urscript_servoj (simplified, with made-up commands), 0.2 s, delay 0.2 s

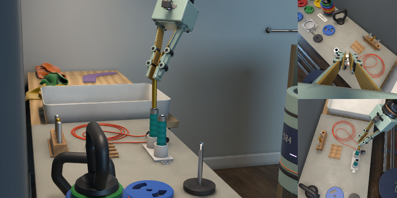R joints 21 18 139 74 24 -126, 600 -77 254, 39 27 -88, 58 -81 1, 14. Torso joints 152. Camera 999 1249 494, -27 -94 -23, -96 27 2
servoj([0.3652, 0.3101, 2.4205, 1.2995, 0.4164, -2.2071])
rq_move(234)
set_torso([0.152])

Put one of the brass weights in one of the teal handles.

servoj([0.3660, 0.3858, 2.4513, 1.5411, 0.3998, -2.4704])
rq_move(254)
